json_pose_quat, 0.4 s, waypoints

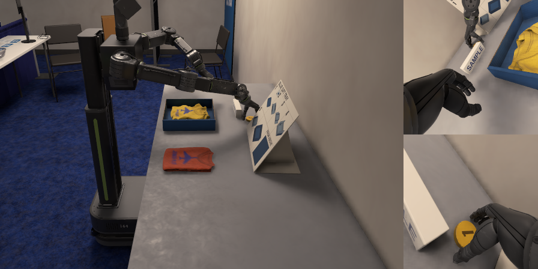R 716 -71 17, 0 0 -100, 93 37 0, 76, tips 12 -5 105, 18 84 106, 3 83 105, -11 84 102, -23 83 88. L 488 176 88, 1 0 -100, -89 45 -1, 26, tips 12 -20 105, 18 -59 105, 3 -58 105, -11 -59 102, -24 -60 92. Base. Camera 402 -1786 808, 2 89 -46, 100 -3 1
{"right": {"position": [0.716, -0.071, 0.017], "rotation": [0.002, 0.560, 0.828, -0.001], "gripper": 0.076, "thumb": [0.012, -0.005, 0.105], "index": [0.018, 0.084, 0.106], "middle": [0.003, 0.083, 0.105], "ring": [-0.011, 0.084, 0.102], "little": [-0.023, 0.083, 0.088]}, "left": {"position": [0.488, 0.176, 0.088], "rotation": [0.003, -0.525, 0.851, -0.002], "gripper": 0.026, "thumb": [0.012, -0.020, 0.105], "index": [0.018, -0.059, 0.105], "middle": [0.003, -0.058, 0.105], "ring": [-0.011, -0.059, 0.102], "little": [-0.024, -0.060, 0.092]}, "base": [0.000, 0.000, 0.000]}

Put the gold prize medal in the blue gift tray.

{"right": {"position": [0.716, -0.071, 0.009], "middle": [0.003, 0.084, 0.106], "ring": [-0.011, 0.083, 0.102]}, "left": {"thumb": [0.012, -0.019, 0.105], "ring": [-0.010, -0.060, 0.102], "little": [-0.023, -0.060, 0.092]}}
